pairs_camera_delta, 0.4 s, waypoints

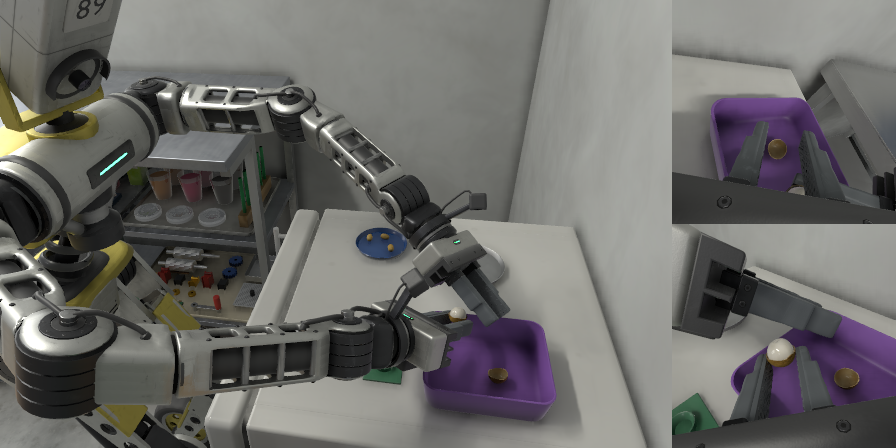R 169 141 747, 76 -1 65, 63 27 -73, 24. L 220 123 733, 56 77 -32, -64 15 -75, 31. Base. Camera 1467, -3 -83 -56

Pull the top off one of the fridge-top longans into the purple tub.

R: position x=+0 y=+0 z=+0 grip=-4 | L: position x=-13 y=-9 z=+1 rotation rx=+3.4 ry=+2.9 rz=+5.3
